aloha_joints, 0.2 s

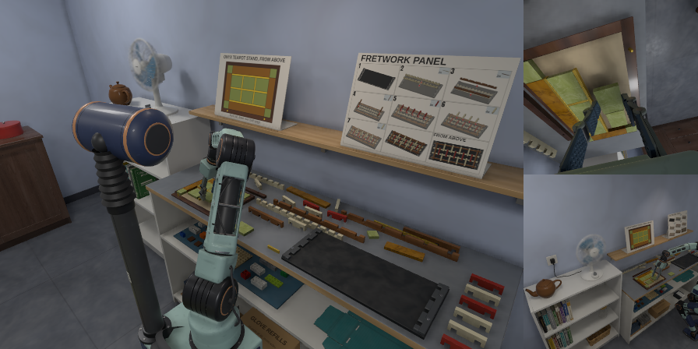R joints -18 30 42 86 -7 52 -35, 388 487 45, 0 38 -92, -100 -2 -1, 49. Torso joints 118. Base. Camera -286 -521 694, 63 64 -43, 70 -72 -4
[-0.308, 0.526, 0.727, 1.498, -0.127, 0.915, -0.618, 0.35, 0.118, 0.000, 0.000, 0.000]

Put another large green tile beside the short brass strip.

[-0.298, 0.532, 0.729, 1.528, -0.121, 0.874, -0.629, 0.27, 0.118, 0.000, 0.000, 0.000]
